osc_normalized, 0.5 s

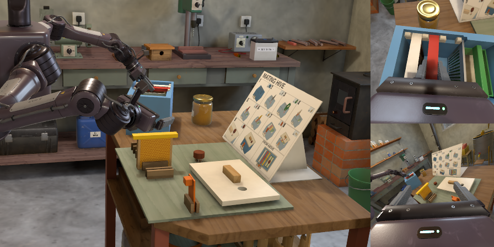R 322 -506 372, 76 63 -15, 56 -76 -34, 110. L 709 428 171, 60 -30 -75, -45 -89 0, 26. Base. Camera -218 -1780 792, 43 85 -31, 90 -43 5

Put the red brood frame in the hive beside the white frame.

[0.000, 0.000, 0.000, 0.000, 0.000, 0.000, -1.00, 0.000, 0.001, -0.015, 0.000, 0.000, 0.000, 0.24, 0.000, 0.000, 0.000]
